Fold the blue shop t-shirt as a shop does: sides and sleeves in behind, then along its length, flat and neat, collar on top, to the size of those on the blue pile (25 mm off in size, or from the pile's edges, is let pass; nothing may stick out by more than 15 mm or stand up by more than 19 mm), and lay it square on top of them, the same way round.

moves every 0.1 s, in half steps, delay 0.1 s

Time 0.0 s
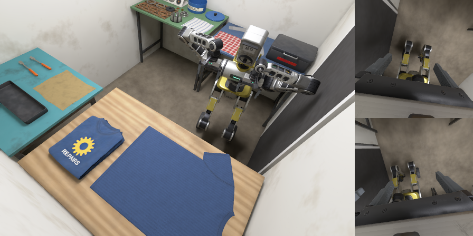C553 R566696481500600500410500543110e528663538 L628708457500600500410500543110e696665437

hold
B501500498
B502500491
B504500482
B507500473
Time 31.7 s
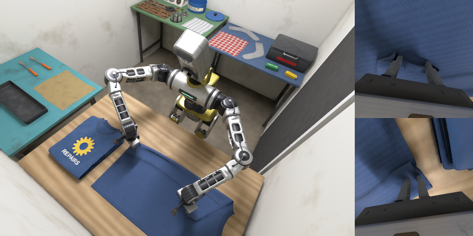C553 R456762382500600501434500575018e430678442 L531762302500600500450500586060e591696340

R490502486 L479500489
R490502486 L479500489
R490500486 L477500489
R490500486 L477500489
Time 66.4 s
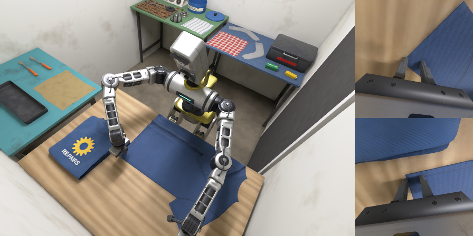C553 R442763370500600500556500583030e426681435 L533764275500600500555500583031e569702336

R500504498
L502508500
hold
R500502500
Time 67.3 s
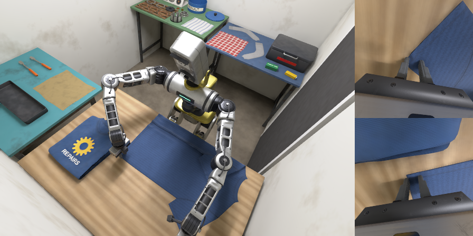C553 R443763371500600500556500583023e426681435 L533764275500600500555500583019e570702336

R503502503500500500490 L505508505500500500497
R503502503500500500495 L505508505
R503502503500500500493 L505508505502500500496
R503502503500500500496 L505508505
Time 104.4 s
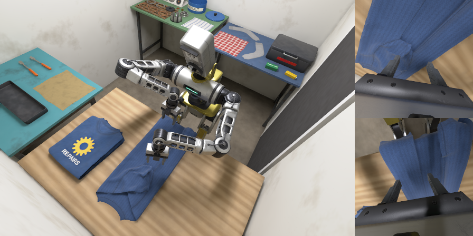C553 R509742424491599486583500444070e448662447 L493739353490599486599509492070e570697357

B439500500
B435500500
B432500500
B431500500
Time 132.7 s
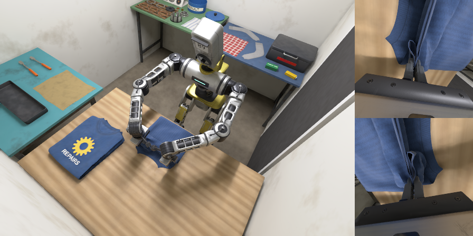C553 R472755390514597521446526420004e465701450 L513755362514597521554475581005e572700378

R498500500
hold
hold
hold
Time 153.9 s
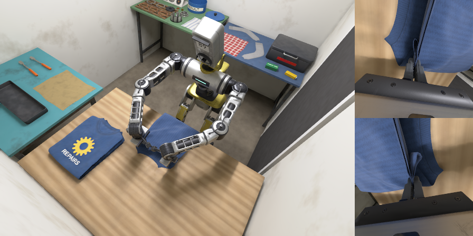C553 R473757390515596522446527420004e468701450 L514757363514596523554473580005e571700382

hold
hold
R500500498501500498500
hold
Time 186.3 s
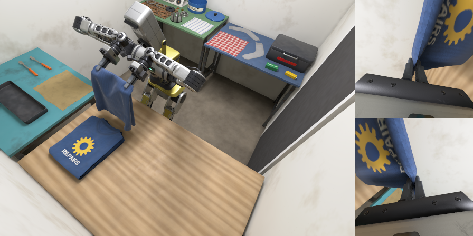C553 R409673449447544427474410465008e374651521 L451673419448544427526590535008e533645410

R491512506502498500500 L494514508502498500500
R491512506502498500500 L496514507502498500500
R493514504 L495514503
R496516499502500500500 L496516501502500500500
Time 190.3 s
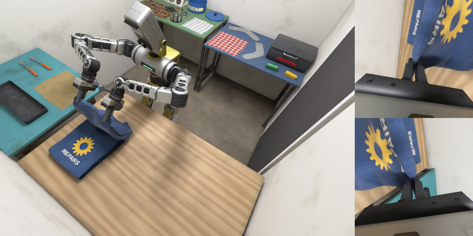C553 R383704418461573444457432440008e367671510 L425704388461573445542568560008e516663399

L500498500
hold
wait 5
L500502500500500498500
R499508496503500497500 L497508497503500495500
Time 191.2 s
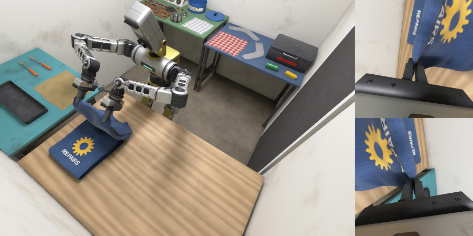C553 R383704418461573444458432440008e367671510 L425704388460573444542568560008e516663399

R496514493507500496500 L494514493507500494500
R496518491511500493500 L494518491509500494500
R496518491511500493500 L494520493509500494500
R494518491509500494500 L494518493509500494500
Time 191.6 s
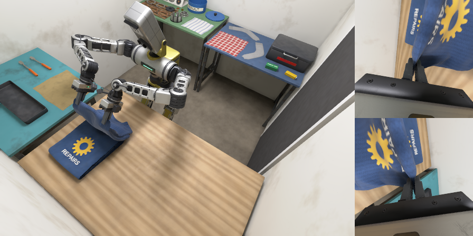C553 R382707416463578449455437437008e368672507 L424707387464577448545563563008e514664399

R494518491507500494500 L494516491509500494500
R497512495 L497510495
R500504498502500500500
hold
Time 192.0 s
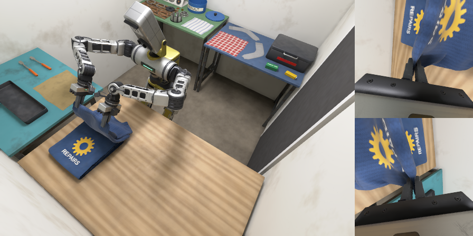C553 R381710415466581452454441434008e368673506 L423710385466581452547559566007e512666398

hold
hold
B503500500
B515500500
B530500500
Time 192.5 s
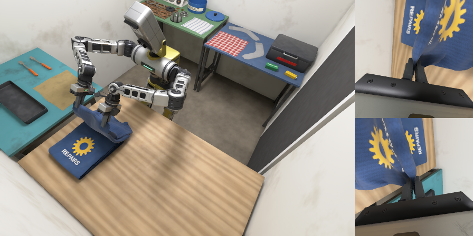C553 R381710415466581452454441434008e368673505 L423710385466581451546559566007e512666398

R497504497 B539500500
B536500500
B523500500
hold
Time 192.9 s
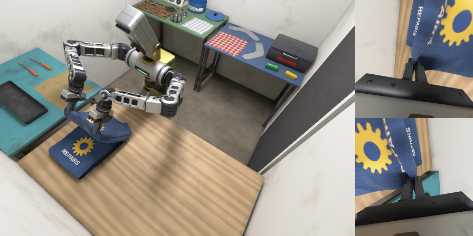C553 R372711402466581452454441434008e358673492 L413711372466581452547559566008e503666385

hold
hold
hold
hold
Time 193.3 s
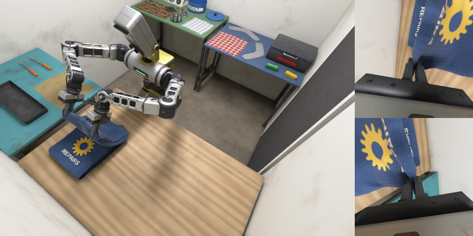C553 R372710402466581452454441434008e359673492 L413710372466581451546559566007e503666385

hold
hold
hold
R494508493503500497500 L494508493503500497500
R488516486505500497500 L488516486505500497500
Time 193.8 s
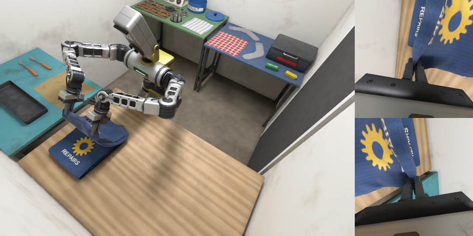C553 R371710402466581452454441434008e359673492 L413710372466581452547559566007e503666385

R485520483505500495500 L485520483507500496500
R488518484505500495500 L488518484507500496500
R488518484505500495500 L488518484505500497500
R486518485507500496500 L488518484505500495500
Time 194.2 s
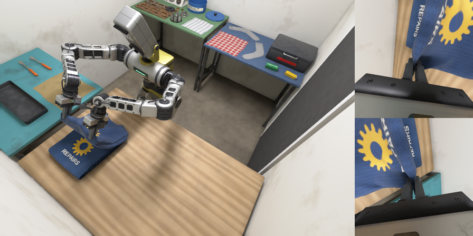C553 R369714398469584456452446431008e359675490 L410714368469584456548554569007e500668385

R486518485507500496500 L488520484507500494500
R486518485505500495500 L488518484507500496500
R486518485505500495500 L486518485505500497500
R487518483505500497500 L486518485505500497500
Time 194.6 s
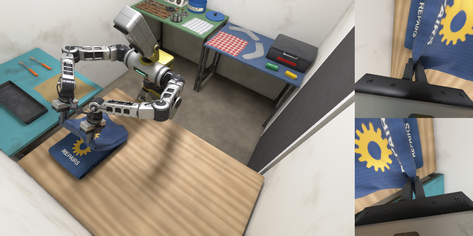C553 R365719394472587460450452429008e361678485 L407719364472587460550549571007e495672385

R487520483503500497500 L487520483505500497500
R488522484501500498500 L487522483
R486522485501500498500 L488524484501500498500
R486522485 L488522484501500498500
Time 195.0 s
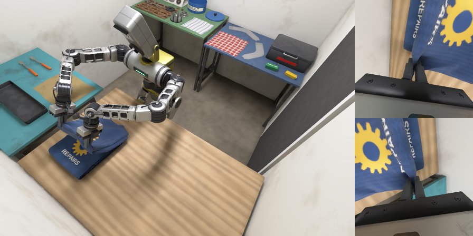C553 R363723391474589462449454428008e362680482 L405723361473589462551546573007e492674385

R488522484502500500500 L488522484
R488522484504500499500 L488522484502500500500
R487522483 L488524484504500499500
R489522482501500498500 L488522484
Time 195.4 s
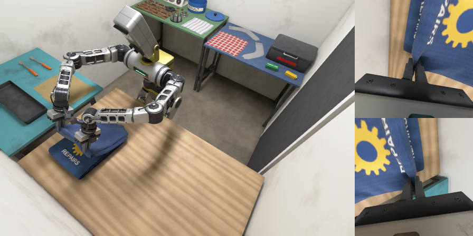C553 R360729387474590464448456426008e364683478 L402729357474590464552544574007e488678386

R488524484501500498500 L487522483501500498500
R488522484501500498500 L488522484501500498500
R488522486 L488522486
R490520486 L490520486
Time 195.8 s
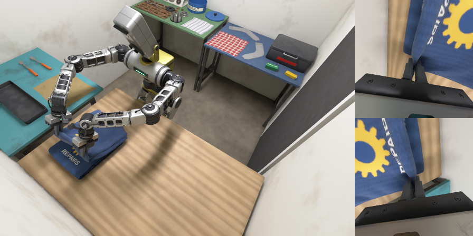C553 R357734383476591465448458426008e366686474 L400734354475591465552542574007e484682387

R490520486 L490520486
R488520486 L488520486
R491520488 L489520488
R491518490 L491518488e485506508
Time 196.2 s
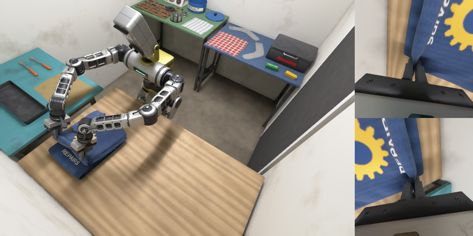C553 R356738381476591465448458426008e368688472 L398738351475591465552542574007e481684388

R494510493 L496512491
R497504497
hold
hold
hold
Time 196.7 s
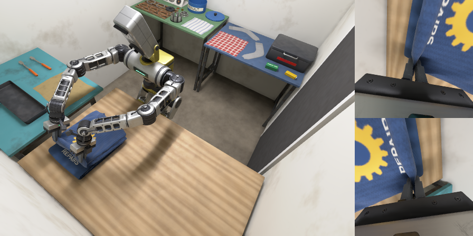C553 R355740379476591465448458426008e369689471 L397740349475590465552543574007e479685389

hold
R497504495 L495504495
R491508490500500502500 L492508492
R491510488499500502500 L489510490498500500500
R491508488 L491508488
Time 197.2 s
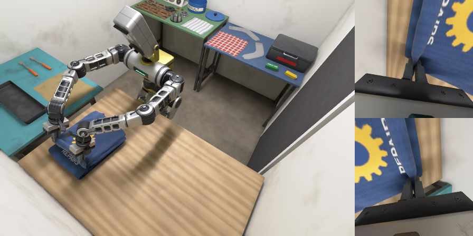C553 R353741378475590465448457426008e370690469 L395741348475590465552543574007e477687390

R491508488 L491508488499500502500
R491508488498500500500 L491510488499500502500
R493510487497500503500 L491510488
R491510490 L489510490498500500500
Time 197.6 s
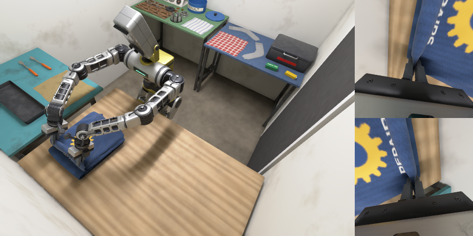C553 R352743375474590464448456427008e372691467 L394743345474590464552544573007e475688391

R492512492 L492512492
R496514493498500500500 L494514493498500500500
R497516495 L497516495
R497516495 L497516495499500502500
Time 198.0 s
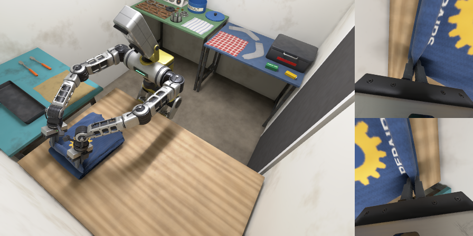C553 R350746373474589462449454427008e374693466 L392746344474589463551545573007e473690393

R497516495499500502500 L497514495
R497516495 L499514494498500500500
L498510499
R498504500
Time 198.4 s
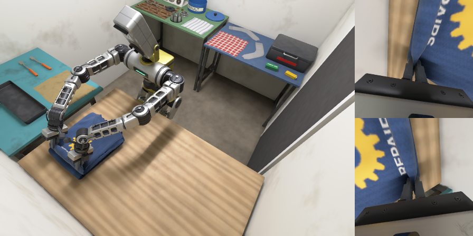C553 R350749372473588462449453428008e375695465 L392749343473588462551547572007e472693393

hold
hold
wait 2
R500500498500500500509 L500500498500500500510
R498498499500502498526 L498498499500500500526
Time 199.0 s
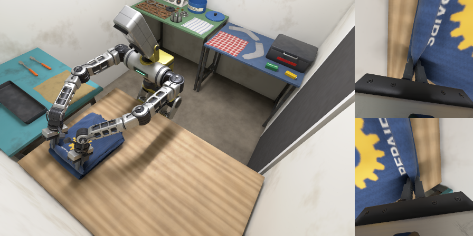C553 R350749372473588462449453428008e375695465 L392749343473588461551547572007e472693393

R497496497 L498496499
R499494496 L498494499502500500503
R499494494 L497494495500500502500
R494496493497500503500 L494496493497500503500
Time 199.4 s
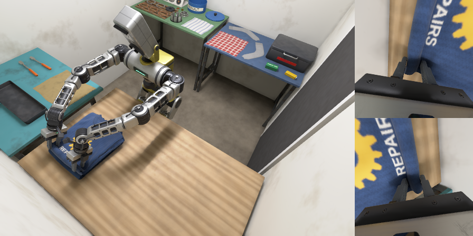C553 R349748372473588462448453428034e376695464 L391748342473588462551547572036e471693394

R492498492495500505500e500492500 L493498489495500503500
R491500490493500506503 L491498490493500506500
R491498488491500506500 L491500488493500506500
R491500488493500506500 L491500488493500506500
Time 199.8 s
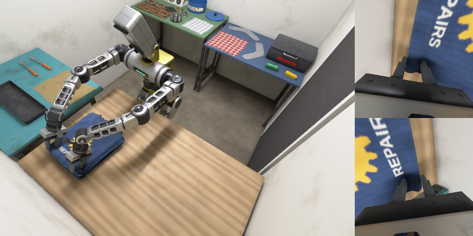C553 R347747369469585457450448431037e376694464 L389747340470585458549552570036e470693394

R489500488493500506500 L491500488491500506500
R491500488493498506500 L491498488491500506500
R491500488491498506500 L490498486491500506500
R488500486489500507500 L488500486491500506500
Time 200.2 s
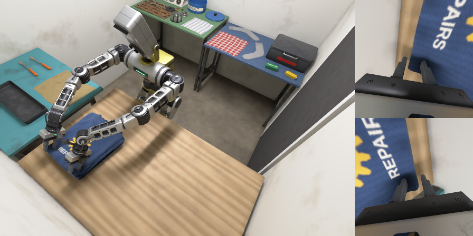C553 R345747367466581452453442434037e376695464 L387747337466581452547558566036e470694394

R488500484489500507500 L488500484489500507500
R488500484489500507500 L488500484489500507500
R488500484489500507500 L488500486490500509500
R490498486491500506503 L489498488492500508503
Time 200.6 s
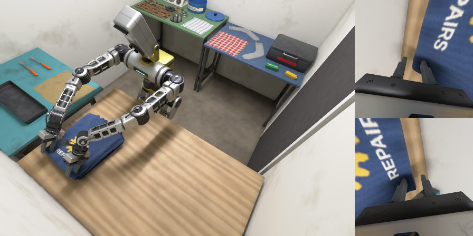C553 R343747364463576447456435438037e376696464 L385747334463576447544565562036e470695395

R496488493495500505500 L494490491495500503500
R500480500499500502504 L500480498498500500503
R501474504 L503472503
R503472503500500500503 L505472503500500500503
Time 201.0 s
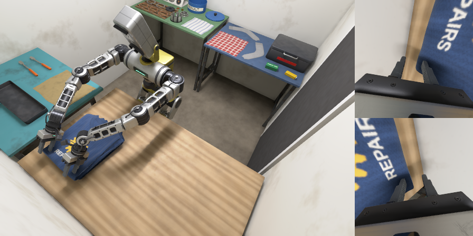C553 R342743363461574445458432440042e375695464 L384743333461574445542568560042e471694394

R503472503 L503472503
R503474505500500500507 L505474505500500500507e511474493
R505472519501500498500 L519474510503500497500
R505470538505500495507 L535470516505500497507
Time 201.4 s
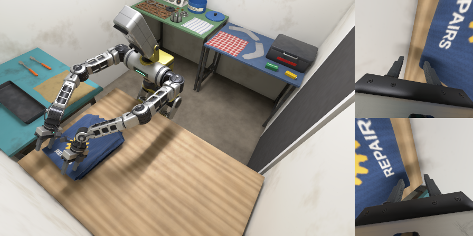C553 R343738364461574445458432440052e374693465 L385738334461574445543568560052e472690393

R507470546509500494500 L542468520507500496500
R509470545509500494507e474468537 L544470520509500494507
R509472545507500494500 L542472518509500494500
R507470546507500494507 L542472518507500494507
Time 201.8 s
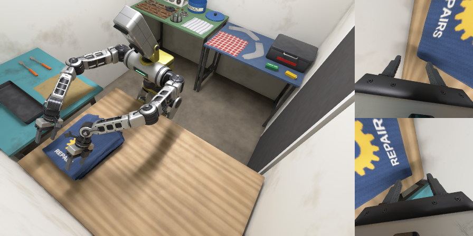C553 R345731375464578449455438436066e366686475 L396731339464578449545562564066e485681387

R507472546509500494500 L542470520507500494500
R507470546509500494507 L544470520509500494507
R509470545509500494500 L542470518509500494500
R509472545509500494504 L540472519509500494504
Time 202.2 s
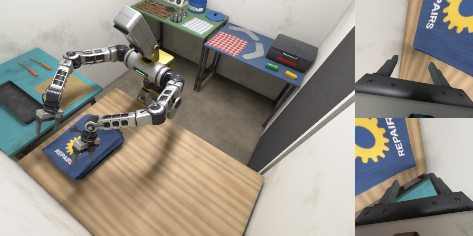C553 R346725384467582453452443433080e362683481 L404725343467582453547557567080e491678385

R516482541509500494500 L537482526509500494500
R524492537509500494504 L531492532508500492504e522482499
R527496534511500493500 L528496536510500491500
R528496536511502493504 L528496536511500493504
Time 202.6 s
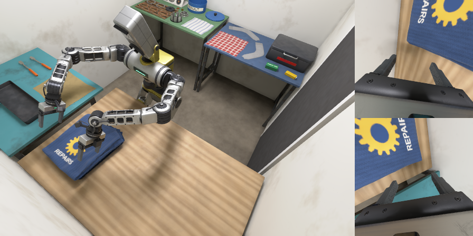C553 R350721393471586459450450430088e360680487 L411721349471586459550550570088e498674384

R530496536510500491500 L530496536511500493500
R527496534510500491504 L528496536510500491504
R525496535511500493500e498484515 L526496537510500491500
R530496536509500494504 L527496534511500493504
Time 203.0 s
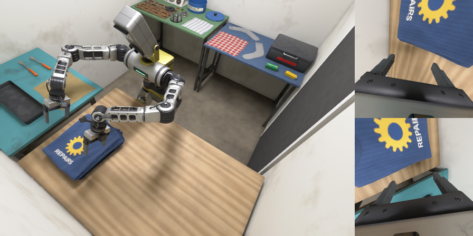C553 R356720401476591466447458426096e358678490 L417720358476591466552542574096e502672383

R530496536509500494500 L529496534509500494500
R525496533508500492500 L527496533509500494500
R516498521507500494500 L516498521507500494500
L506498507
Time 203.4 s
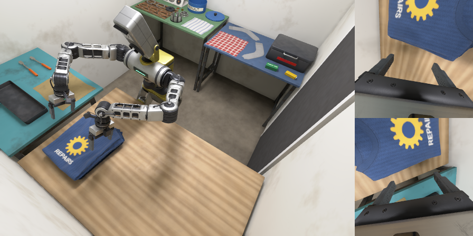C553 R361719409480594472445466424100e357676494 L423719365480594472554534577100e506671383

hold
hold
R500516510505500497500 L509518504503500497500e504500499
R499534521509500494500 L518534508509500494500
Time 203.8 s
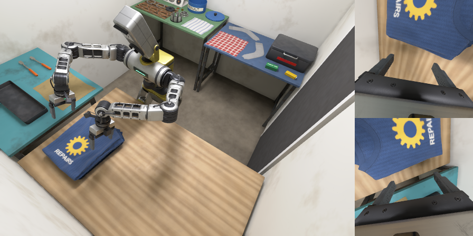C553 R361720409481594472445466423100e357676494 L423720365481594473554533577100e506670383

R496542524510500491500 L522540507511500493500
R496540524512500491500 L522540507510500491500
R498538523512500491500 L524542506512500491500
R498540525510500491500 L524540506512500491500
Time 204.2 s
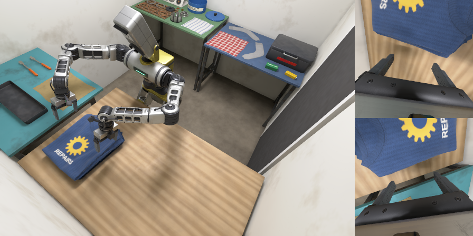C553 R361729415487598482443478421100e356680496 L428729367487597482556523580100e508674382

R496540526511498493500 L524540506510500491500
R498540523511498493500 L521540509511500493500
R500536516511500493500 L516538508509500494500
R503534514509500494500 L512534507507500494500
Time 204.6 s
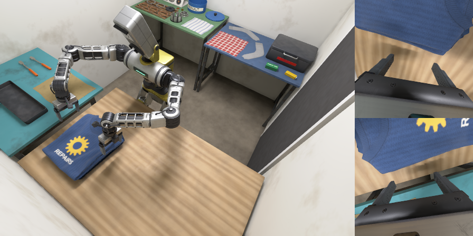C553 R360737419492599489443486419100e355683497 L433737369491599489557514581100e509678381

R505534511507500494500 L508534506507500494500e494508500
R505536511507500494500 L508534506507500494500
R504534509507500494500e501506496 L508532506507500494500
R505534511507500494500 L508534506509500494500
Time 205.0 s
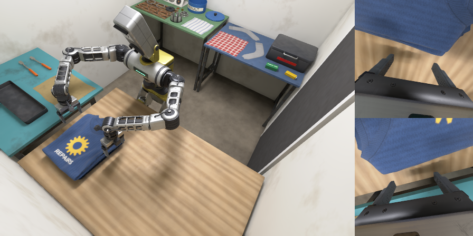C553 R361746422497600495443494418100e355687496 L435745371496600495558507581100e508681380

R505532511507500494500 L508536506509500494500
R503534512507500494500 L506534509507500496500
R501528506505500497500 L506528507503500497500
R502522501 L502522501
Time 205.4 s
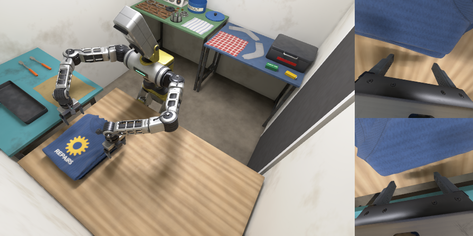C553 R361752424500600500442500418100e355689496 L436752372499600500558501582100e507684380

R502520501 L500520502
R500520502 L500520502
R500520502 L500520500
R500520502 L500520500
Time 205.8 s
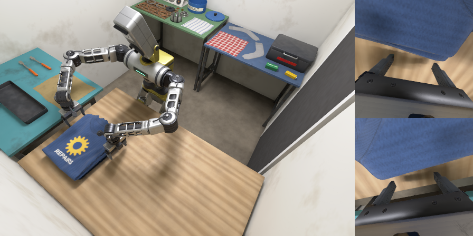C553 R362756424500600500443500418100e355691495 L436756373500600500558500582100e507687380

hold
R500504500
L500500500
hold
R502500500
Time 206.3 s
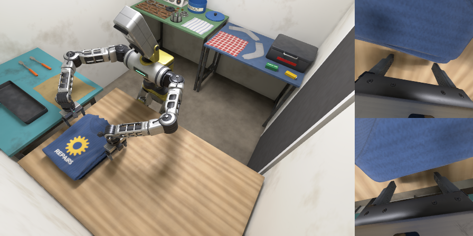C553 R362758424500600500443500418100e355693495 L436759373500600500558500582100e506688380

R505498497 L497498503
R510498491 L491498506
R512498491 L490498509
R512500491 L490500509
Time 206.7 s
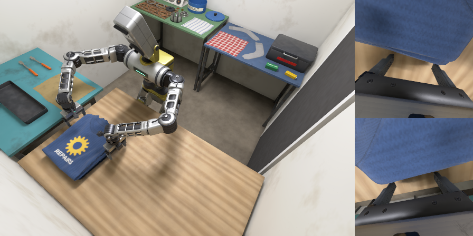C553 R363758423500600500443500418100e355693494 L435758373500600500558500582100e506688380

R512496491 L489496507
R510494491 L489494507
R508492492 L488492509e488490503
R511492493 L488492509
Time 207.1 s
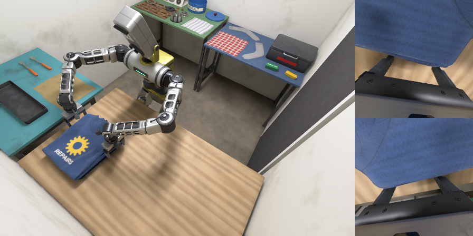C553 R366757421500600500443501418100e356692492 L433757375500600500558500582100e504688380

R511492493 L490492509
R510492491 L490494509
R508494492 L489494507
R509496494 L489496507
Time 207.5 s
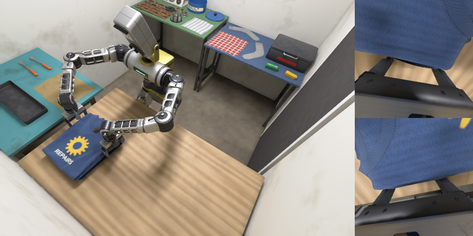C553 R368756420500600500443501418100e357692491 L430756377500600500558500582100e501686381

R509498494 L490498509
R510498491 L488500509
R510498489 L486502512
R512498489 L484504512
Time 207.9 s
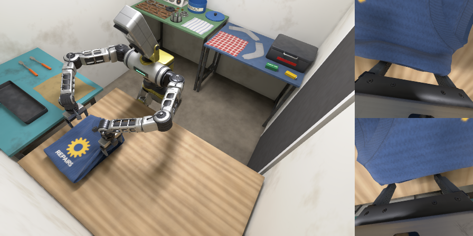C553 R369755419500600501443501418100e357691489 L428754378501600500558500581100e499686381

R508500492
hold
hold
L500502500
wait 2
R498500499 L503502497
